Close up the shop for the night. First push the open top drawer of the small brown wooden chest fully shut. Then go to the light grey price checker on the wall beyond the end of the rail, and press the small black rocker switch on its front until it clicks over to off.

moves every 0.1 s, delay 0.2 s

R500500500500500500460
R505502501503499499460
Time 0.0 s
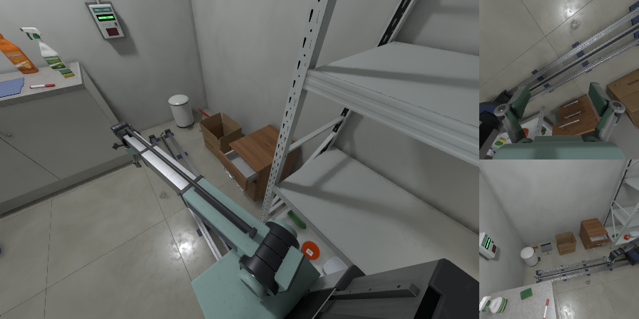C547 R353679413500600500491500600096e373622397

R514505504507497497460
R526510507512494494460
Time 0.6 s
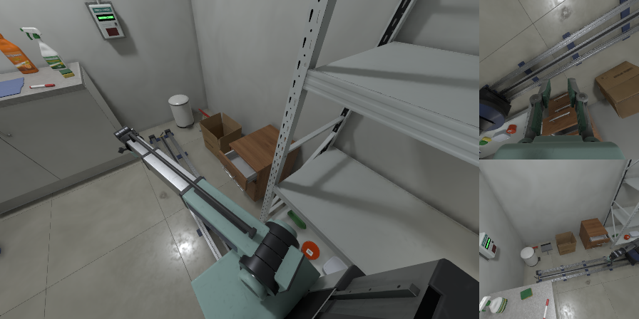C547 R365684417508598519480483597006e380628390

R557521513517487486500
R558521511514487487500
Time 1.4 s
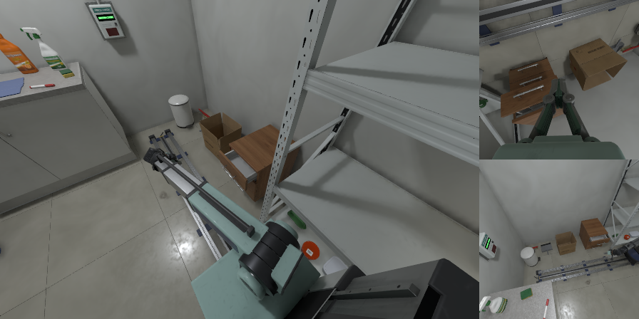C547 R406699424525581553445467576000e410649378

R557523504500490490500
R557523503499490490500
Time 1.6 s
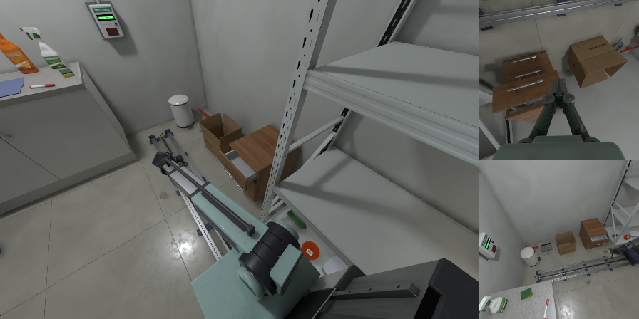C547 R416704425527579555437470572000e419654377

R556524502497490490500
R556523502496490491500
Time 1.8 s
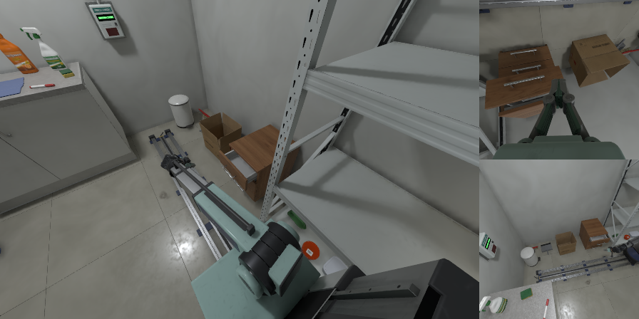C547 R427708426528577557431475568000e427658376

R556523502495490491500
R557523500494491492500
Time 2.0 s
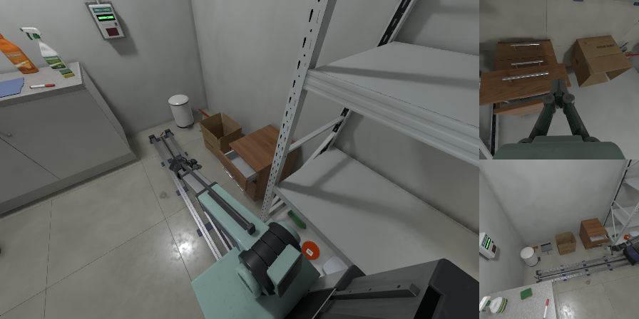C547 R437712426529577557426481564000e436661376

R556523500494491492500
R552521499494491493500
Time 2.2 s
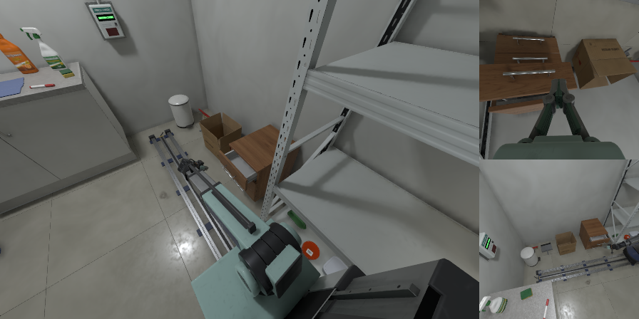C547 R447716427529577556421487560000e445665376

R545518499494492494500
R535515499495494495500
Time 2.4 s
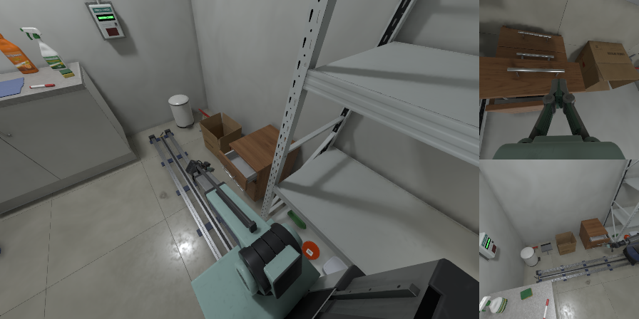C547 R457721427530578555417493555000e453667376

R526511499497496496500
R516507499498498498500
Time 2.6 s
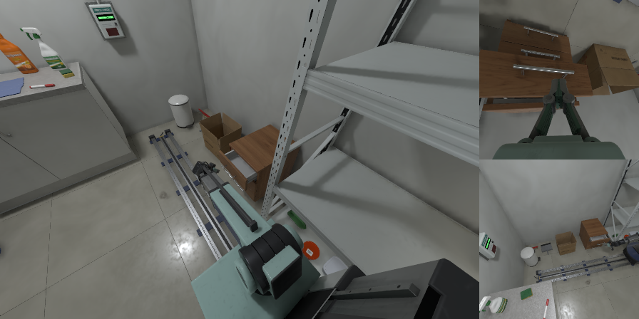C547 R464723426530579553415497552000e459669376

R508503499499499499500
R502501500
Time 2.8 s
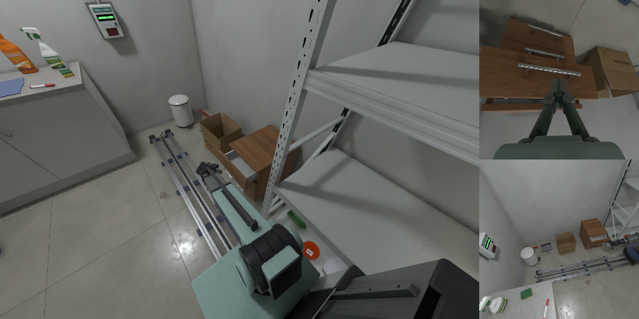C547 R468725426530579553414499550000e462671376

hold
hold
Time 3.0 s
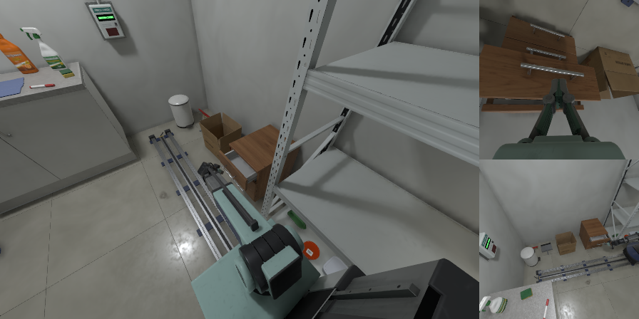C547 R468725426530579553413500550000e463671376

R505503504
R510505509
R517508514
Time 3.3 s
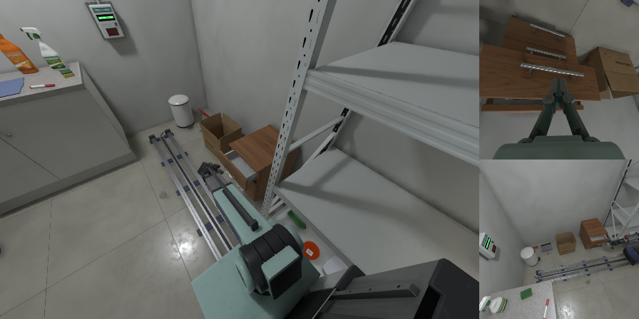C547 R469726427530579553413500550000e463671377

R520509516500501500500
R524510518
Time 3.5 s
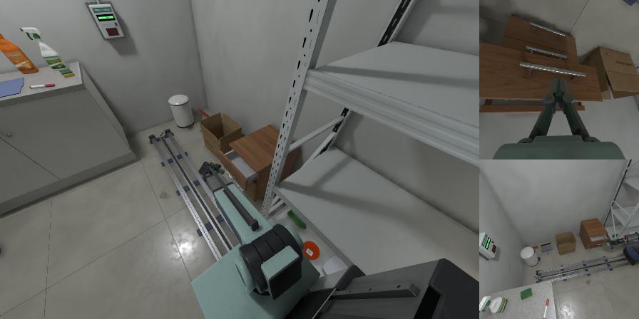C547 R471727429530579553413500550000e465672379

R526509520
R528507521
